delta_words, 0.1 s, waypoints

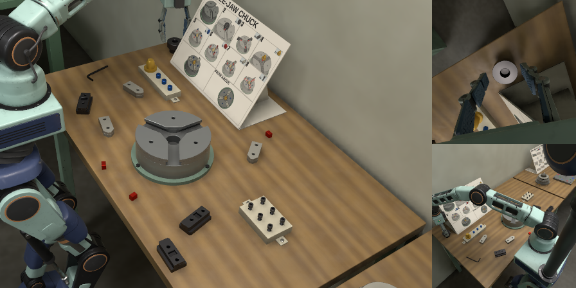R -69 981 1691, 0 100 0, 94 0 35, 71. Base. Camera 1049, 5 66 75, 100 -8 0

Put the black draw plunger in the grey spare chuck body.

R right 2 down 8 near 1 tipaway 0 close 6 B500500500
